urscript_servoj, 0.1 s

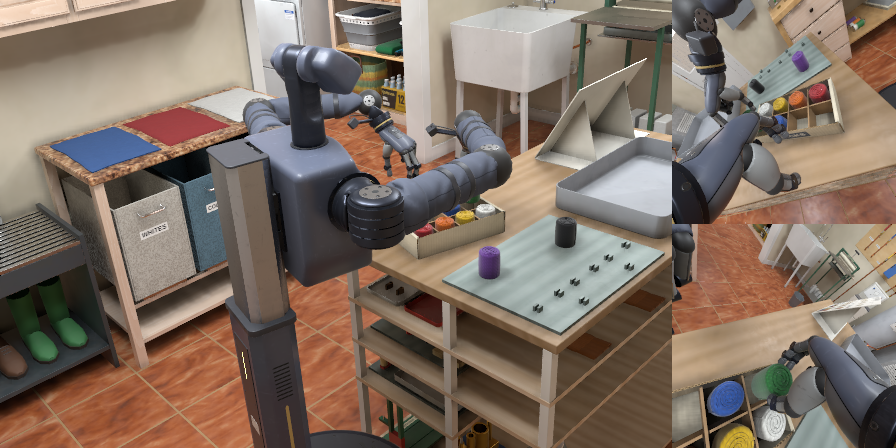R joints 89 -7 -92 57 73 -54 29, 617 188 140, 0 0 -100, 76 65 0, 46, tips 16 15 124, 24 76 125, 6 76 125, -10 43 56, -22 42 51. L joints 80 79 -81 107 114 -63 -46, 463 313 150, 0 -1 -100, -38 93 -1, 56, tips 15 -11 124, 24 -82 126, 7 -82 125, -10 -40 66, -21 -39 59. Torso joints 674. Base. Camera -542 -1297 973, 39 80 -45, 87 -48 -9
servoj([1.5543, -0.1302, -1.6128, 0.9912, 1.2769, -0.9456, 0.5131]) # right
rq_move(132) # right
set_thumb([0.016, 0.015, 0.124]) # right
set_index([0.024, 0.076, 0.125]) # right
set_middle([0.006, 0.076, 0.125]) # right
set_ring([-0.010, 0.043, 0.056]) # right
set_little([-0.022, 0.042, 0.051]) # right
servoj([1.4008, 1.3702, -1.4053, 1.8623, 1.9904, -1.0952, -0.8044]) # left
rq_move(106) # left
set_thumb([0.015, -0.011, 0.124]) # left
set_index([0.024, -0.082, 0.126]) # left
set_middle([0.007, -0.082, 0.125]) # left
set_ring([-0.010, -0.040, 0.066]) # left
set_little([-0.021, -0.039, 0.059]) # left
set_torso([0.674])
set_base([0.000, 0.000, 0.0000])

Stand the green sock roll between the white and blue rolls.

servoj([1.5171, -0.1336, -1.6463, 0.9816, 1.2584, -0.8977, 0.5145]) # right
rq_move(171) # right
set_thumb([0.016, 0.030, 0.122]) # right
set_index([0.023, 0.069, 0.124]) # right
set_middle([0.006, 0.069, 0.124]) # right
set_ring([-0.011, 0.043, 0.056]) # right
servoj([1.4036, 1.3711, -1.4034, 1.8636, 1.9915, -1.0984, -0.8021]) # left
rq_move(107) # left
set_torso([0.672])
set_base([0.000, 0.000, 0.0001])
